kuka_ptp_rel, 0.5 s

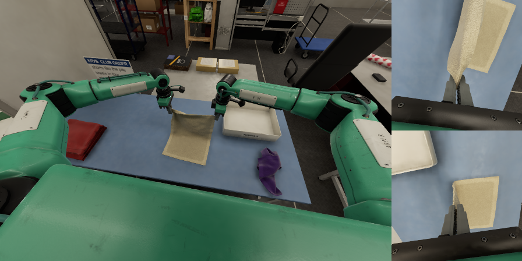R joints 81 19 -95 85 -96 77 -24, 615 -18 256, -1 7 -100, -100 -1 1, 3. L joints 76 46 -88 94 82 -79 -41, 615 248 256, 0 -8 -100, -100 -2 0, 4. Torso joints 830. Base. Head 10 55. Camera 128 14 810, 56 10 -82, 17 -98 0

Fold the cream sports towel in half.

R: PTP_REL {A1 -0.12, A2 -0.16, A3 -0.03, A4 -0.47, A5 -0.03, A6 -0.11, A7 -0.30}
R: GRIP(0.0)
L: PTP_REL {A1 -0.17, A2 -0.22, A3 -0.01, A4 -0.53, A5 -0.08, A6 0.16, A7 -0.30}
L: GRIP(0.0)
